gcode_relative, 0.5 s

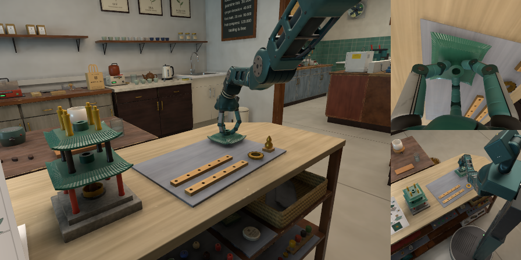R 431 -476 54, 0 0 -100, -75 66 0, 25, tips 0 -20 152, 18 11 152, -18 11 152. Base. Camera 164 429 360, 40 -87 -30, -91 -40 -4

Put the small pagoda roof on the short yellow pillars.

G91 G1 X21.4 Y63.6 Z74.2 A-0.2 B0.1 C8.5 S9.7
M100 (thumb) 0.0 4.8 -2.9
M100 (index) -5.7 -3.1 -4.6
M100 (middle) 5.7 -2.6 -4.6
